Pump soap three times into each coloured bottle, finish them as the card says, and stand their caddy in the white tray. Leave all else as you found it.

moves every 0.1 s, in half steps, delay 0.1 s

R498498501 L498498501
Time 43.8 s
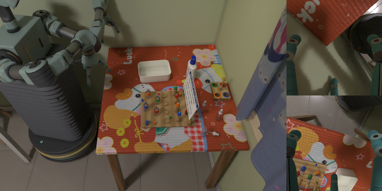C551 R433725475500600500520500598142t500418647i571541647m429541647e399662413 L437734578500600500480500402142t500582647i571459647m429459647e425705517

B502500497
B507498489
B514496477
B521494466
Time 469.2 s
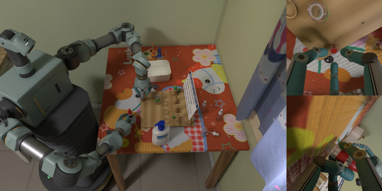C551 R480771431528543586511410541029t500529603i520509653m483504651e431707331 L499762466500600500497500400032t500524647i521488646m479488647e475699532

L500538500
L498524499
L498510499499500498500
hold
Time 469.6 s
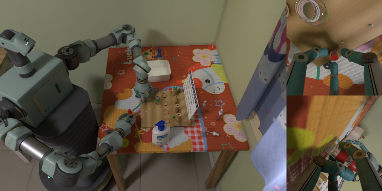C551 R480771431528543586511410541029t500529603i520509653m483504651e431707331 L499769466500600500497500400032t500524647i521488646m479488647e475701532

hold
hold
Lt500495500i496502500m504502500
hold
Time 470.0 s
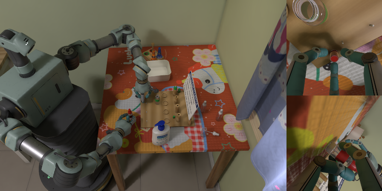C551 R480771431528543586511410541029t500529603i520509653m483504651e431707331 L499769466500600500497500400032t500524647i521488646m479488647e475701532

Lt500495500m504502500
Lt500495500i496502500m504503500
Lt500495500i496502500m504503500
Lt500495500i496502500m504503500
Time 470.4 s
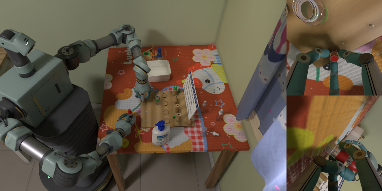C551 R480771431528543586511410541029t500529603i520509653m483504651e431707331 L499769466500600500497500400020t500517647i516490646m484491647e475701532

Lt500495500i496503500m505502500
Lt500498499i497502499m503502499
Lt500492496i490506494m511506494
Lt500487492i483510489m517510489
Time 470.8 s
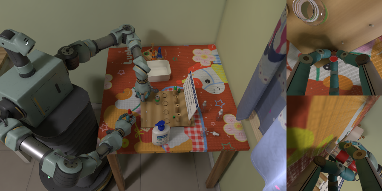C551 R480771431528543586511410541029t500529603i520509653m483504651e431707331 L499769466500600500497500400016t500514647i514491647m486492647e475701532

Lt500485492i482511488m519510488
hold
Lt500487493
hold
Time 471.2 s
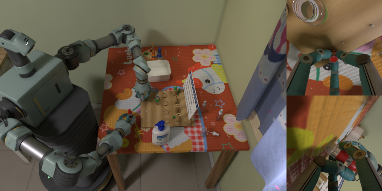C551 R480771431528543586511410541029t500529603i520509653m483504651e431707331 L499769466500600500497500400013t500513646i513493646m487493646e475701532

hold
hold
L497486497
L494466494
